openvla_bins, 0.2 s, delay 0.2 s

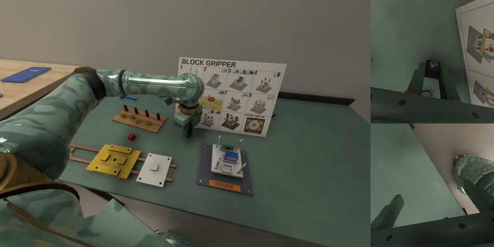R 438 178 171, 0 69 72, -52 62 -59, 110. L 13 35 530, 0 70 72, 66 -54 53, 25. Base. Head 29 46. Camera 445, 0 -70 -72

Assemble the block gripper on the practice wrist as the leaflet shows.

128 128 128 128 128 128 255 134 117 105 129 95 94 0 128 128 128 128 128
